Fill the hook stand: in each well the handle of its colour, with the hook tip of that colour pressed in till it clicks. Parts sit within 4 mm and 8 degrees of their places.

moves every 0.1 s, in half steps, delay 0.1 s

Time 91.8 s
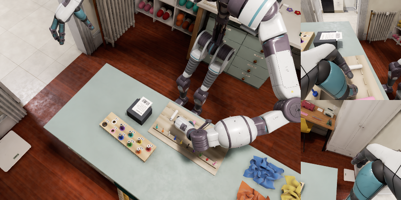C561 R420664426500600500417500444119t521487652i530630654m506630655e443675534 L560793373532583545586495449008t522463654i523422655m509445593e668720362

L526530498
L509512498
hold
hold
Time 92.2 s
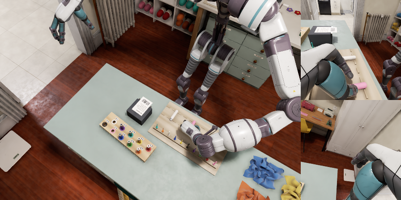C561 R420664426500600500417500444119t521487652i530630654m506630655e443675535 L565798373533582547585496447008t522463654i523422655m509445593e669721363

hold
hold
hold
hold
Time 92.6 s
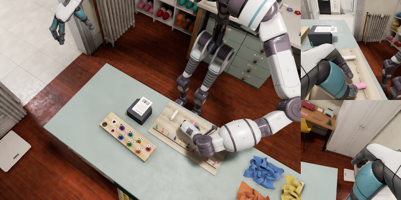C561 R420664426500600500417500444119t521487652i530630654m506630655e443674535 L565798373533582547585496447008t522463654i523422655m509445593e669720363

L500502500
L500510500
L498520501
L498528501
L498530501
